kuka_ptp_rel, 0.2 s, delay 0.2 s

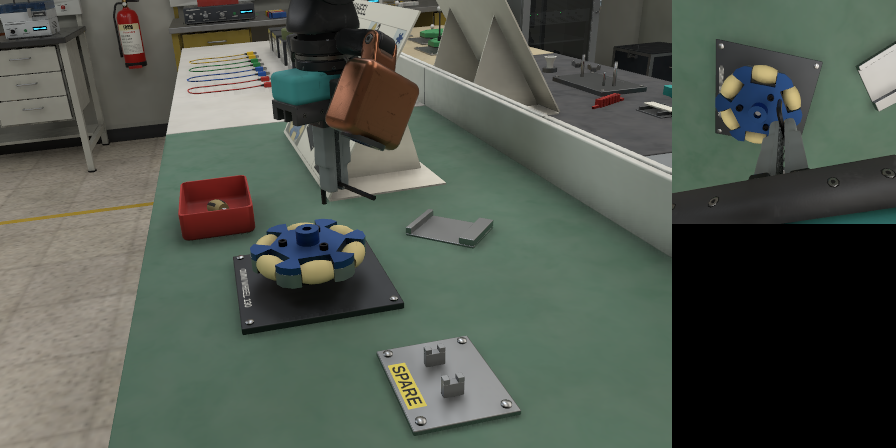R joints -3 10 87 0 83 88, 757 39 970, 0 1 -100, 100 8 0, 4. Camera 441 -515 1194, 45 80 -40, 85 -52 -6

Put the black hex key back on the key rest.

PTP_REL {A1 0.14, A2 2.25, A3 -3.09, A4 -0.02, A5 0.64, A6 -23.75}
GRIP(0.0)
